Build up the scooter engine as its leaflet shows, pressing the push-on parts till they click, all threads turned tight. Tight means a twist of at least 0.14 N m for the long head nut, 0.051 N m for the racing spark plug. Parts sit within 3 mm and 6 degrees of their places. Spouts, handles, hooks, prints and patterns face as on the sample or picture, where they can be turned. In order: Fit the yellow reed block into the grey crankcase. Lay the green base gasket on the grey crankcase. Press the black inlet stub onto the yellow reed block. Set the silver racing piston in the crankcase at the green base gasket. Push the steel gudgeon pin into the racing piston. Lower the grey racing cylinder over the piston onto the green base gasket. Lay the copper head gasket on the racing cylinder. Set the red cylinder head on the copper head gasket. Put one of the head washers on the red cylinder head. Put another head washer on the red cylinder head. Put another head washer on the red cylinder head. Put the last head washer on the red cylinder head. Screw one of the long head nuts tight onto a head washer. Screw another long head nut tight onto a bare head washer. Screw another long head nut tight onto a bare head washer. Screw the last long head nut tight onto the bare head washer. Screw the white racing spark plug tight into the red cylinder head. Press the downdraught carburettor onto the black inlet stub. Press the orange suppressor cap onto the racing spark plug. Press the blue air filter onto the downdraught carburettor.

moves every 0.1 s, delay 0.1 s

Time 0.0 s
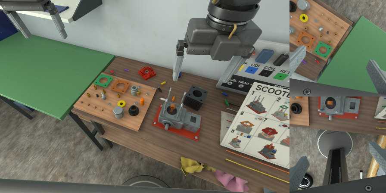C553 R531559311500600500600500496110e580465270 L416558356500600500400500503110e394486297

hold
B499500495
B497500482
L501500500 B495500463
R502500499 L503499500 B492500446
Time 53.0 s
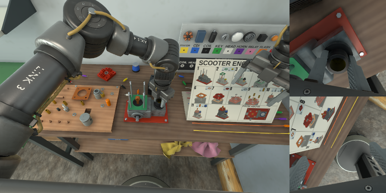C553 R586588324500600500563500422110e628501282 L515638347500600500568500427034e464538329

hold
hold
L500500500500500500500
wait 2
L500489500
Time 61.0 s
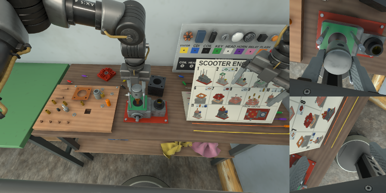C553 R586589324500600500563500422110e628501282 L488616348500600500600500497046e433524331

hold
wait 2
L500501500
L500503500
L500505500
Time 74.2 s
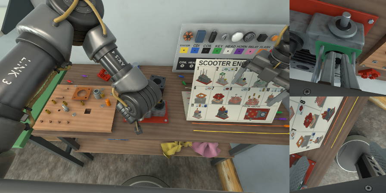C553 R586589324500600500563500422110e628501282 L488631339501582557400500502010e459530329

L500499502
L500499500
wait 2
L500500500500500500510
hold
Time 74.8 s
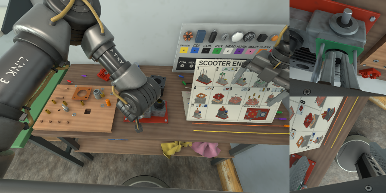C553 R586589324500600500563500422110e628501282 L488631339501582557400500502010e458530329

hold
hold
L499500497
L499499492
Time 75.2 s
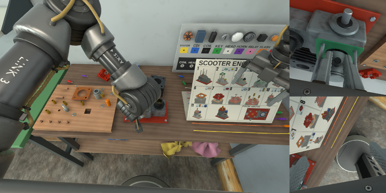C553 R586589324500600500563500422110e628501282 L488631339501582557400500502020e458530329

L499499488
L500498487e513496495
L501499490500500500487e512496495
L502499495
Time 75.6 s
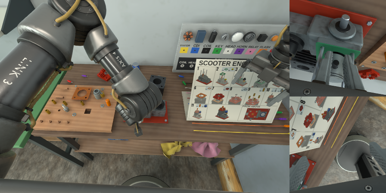C553 R586589324500600500563500422110e628501282 L488631335501582557400500503020e463529327

L503500499
L504500501
L503500504
L502500507
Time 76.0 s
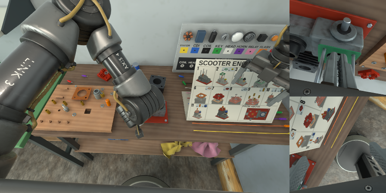C553 R586589324500600500563500422110e628501282 L489631334501582557400500502005e464529327

L500500510
L500500511
L500500510
L500500509
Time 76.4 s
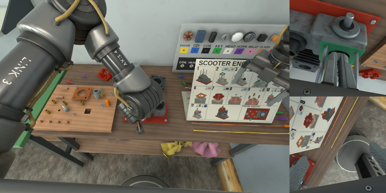C553 R586589324500600500563500422110e628501282 L489631339501582557400500502005e460529328

L500500506
L500500503
hold
hold
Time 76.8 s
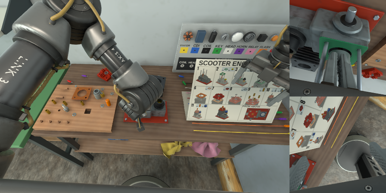C553 R586589324500600500563500422110e628501282 L489631341501582557400500502005e458529329

L499499491499499499500
L499495484497497498500
L499481484494494496500
L498467492492491495500
L496457503490489494500
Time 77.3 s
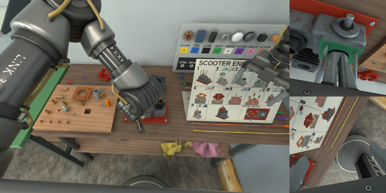C553 R586589324500600500563500422110e628501282 L489626336501585553400504496005e455522327

L495455512489488494500
L493458522489488494500
L493465528489488495500
L492473534489488495500e464489496
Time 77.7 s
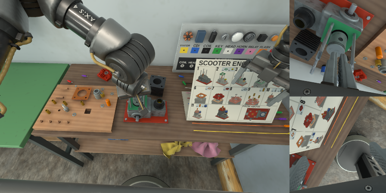C553 R586588324500600500563500422110e628501282 L487609341501592540403510479005e436511326

L491480538489487496500
L490490540490487496500
L490499540490487497500
L491513536490487497500
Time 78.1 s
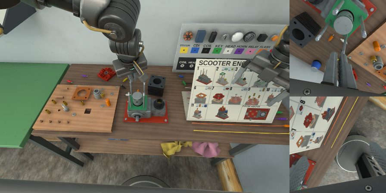C553 R586588324500600501563500422110e628501282 L483602357501597526409511460005e428511326

L493525529490487498500
L496536519490487498500
L497541511490487499500
L498536503490487499500
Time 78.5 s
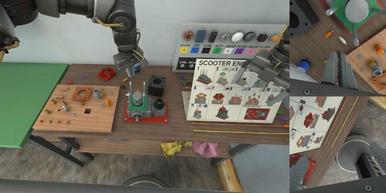C553 R586588324500600500563500422110e628501282 L480613367500599511418507443005e431524331

L499526499491488500500
L500513499494492500500
hold
hold
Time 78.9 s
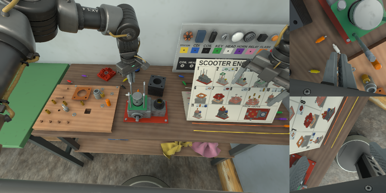C553 R586588324500600500563500422110e628501282 L480622367500600500427500432005e435530332

hold
hold
B503500495
B511500481
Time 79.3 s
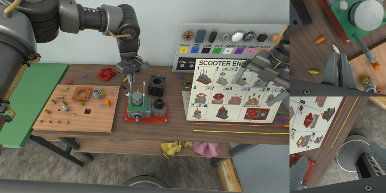C553 R586588324500600500563500422110e629501282 L480622367500600500427500432005e435530333

B521499462
R502502501 L503501502 B530499446
R504503502 B533498441
B531498445
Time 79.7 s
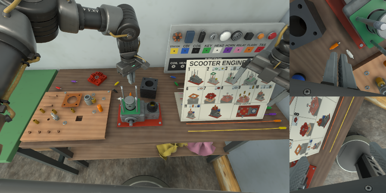C553 R587588324500600501563500422110e630501281 L481622368500600500427500432005e438530336

B524499456
R498497497500500500500 L498498497 B513500479
R496497497
L495499497
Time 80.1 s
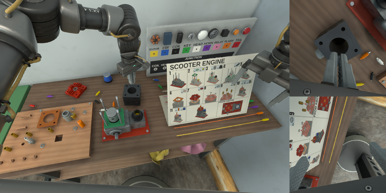C553 R586589324500600500563500422110e627501281 L480622367499600499427499432005e434530332

hold
hold
hold
hold
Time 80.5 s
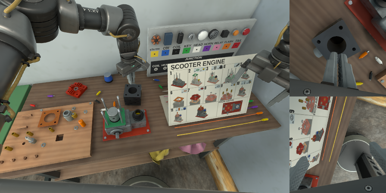C553 R586588324500600500563500422110e628501282 L480622367500600500427500432005e434530332

hold
hold
hold
hold
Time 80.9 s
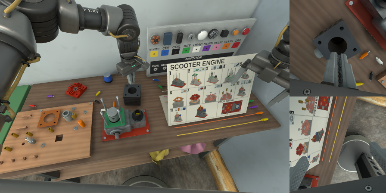C553 R586588324500600500563500422110e629501282 L480622367500600500427500432005e435530333

L500507500500494500540
L499514500500487500540
L499521500500484500540
L499523501500484500540
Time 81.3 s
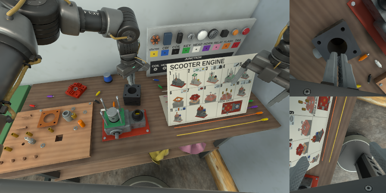C553 R586588324500600500563500422110e628501282 L480626367500600500435500424013e434534333

L500521500500484500540
L500515500500481500540
L500507500500468500540
L499502500500453500540
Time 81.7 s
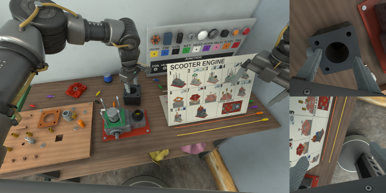C553 R586589324500600500563500422110e628501282 L480634367500600499457499410070e434541334

L500500500501445500527e497507501
L500500500500443500500e500501500
L500500500500443500500e500500500
L500500500500443500500e500502500
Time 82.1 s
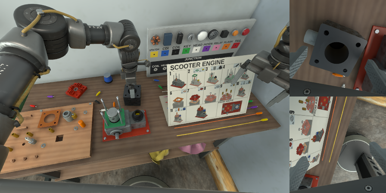C553 R586589324500600500563500422110e629501282 L480634368500600500531500405105e434543334

L500499500500442500500e500500500
L500500499500443500500e500500500
L500499499500442500500e500500500
L500500500500446500500e500499500
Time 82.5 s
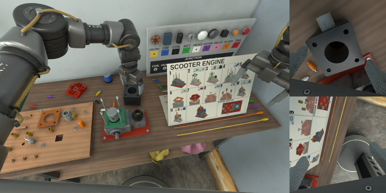C553 R586589324500600500563500422110e628501282 L480634367500600500590500457105e433543334

L499500500500465500500
hold
hold
hold
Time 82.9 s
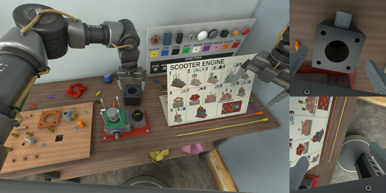C553 R586589324500600500563500422110e628501282 L480634367500600500600500497105e433543334

L500507500500500500500
L499515501
L499522501
L499522501500499500500
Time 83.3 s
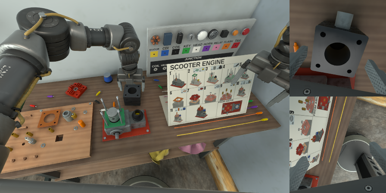C553 R586589324500600500563500422110e628501282 L479639368500600500600500497105e433547335

L499518500
L499513500
L500506500
hold
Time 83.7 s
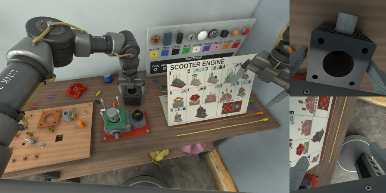C553 R586589324500600500563500422110e628501282 L479645368500600500600500498105e434551335

hold
L500500500500500500473
hold
hold
hold
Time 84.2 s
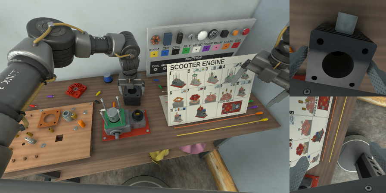C553 R586589324500600500563500422110e628501282 L479645368500600500600500498091e434551335

hold
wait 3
L500489500e499490500
L500476500500499500500e499481499
L499462498501493500500e492474499
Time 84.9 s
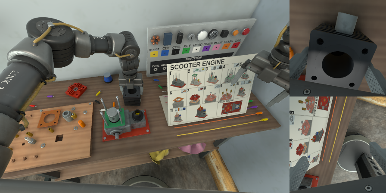C553 R586589324500600500563500422110e628501282 L479643368500600500600500498090e434547334

L497454495500486500500e489466497
L495450492500482500500e489460495
L494450490500481500500e489456492
L494450489500480500500e488459491
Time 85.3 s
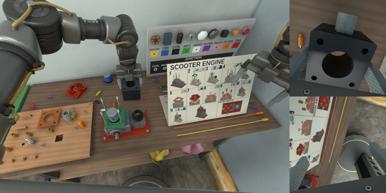C553 R586588324500600500563500422110e628501282 L478625366500600500598500517090e430532333

L493451488500480500500e489459489
L493451487500480500500e490460487
L492451488500481500500e492457484
L493454489500481500500e493461484
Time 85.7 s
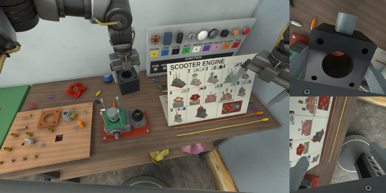C553 R586588324500600500563500422110e628501282 L475606361500600500590500544090e425516327

L494458490500480500500e495464483
L496469492500480500500e496475487
L497478495500480500500e497486492
L498488497499477500500e499492496
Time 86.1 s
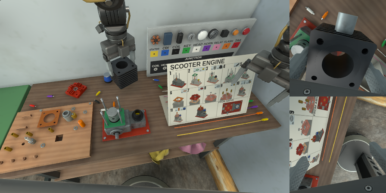C553 R586588324500600500563500422110e628501282 L473591357500600500574500567090e423505323

L499495499499472500500e501494497
L500498500500470500500e501498499
L500498500501472500500
L500498499500482500500
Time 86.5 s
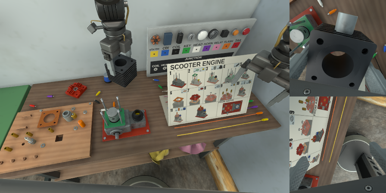C553 R586589324500600500563500422110e628501282 L473589357500600500543500590090e423505322

hold
L500499499500499500500
hold
hold
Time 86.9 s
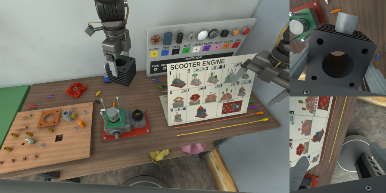C553 R586588324500600500563500422110e628501282 L473590357500600500533500594090e423505322

L496497488500493500500e492495496
L491497475500485500500e483489491
L485497459500481500500e473487488
L481497449500482500500e468491488
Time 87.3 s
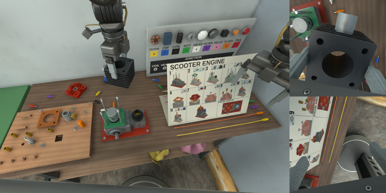C553 R586589324500600500563500422110e628501282 L471589351500600500520500598090e417502319

L480498445500482500500e467495489
L482500449499482500500e471497490
L487504462499482500500e481500494
L491507475499483500500e489503498
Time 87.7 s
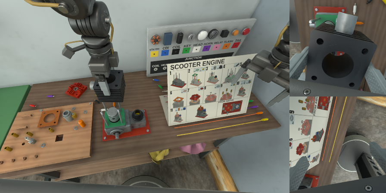C553 R586588324500600500563500422110e629501282 L464590330500600500494500600090e406501316

L496504488500489500500e495503500
Le499501500
L500499499
hold
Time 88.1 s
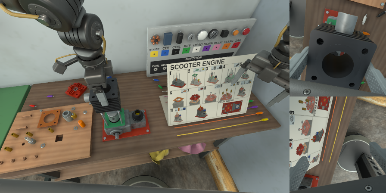C553 R586589324500600500563500422110e628501282 L462592326500600500481500598090e404502316

hold
L500500500
L500502500500499500500
L501504500
L501505499
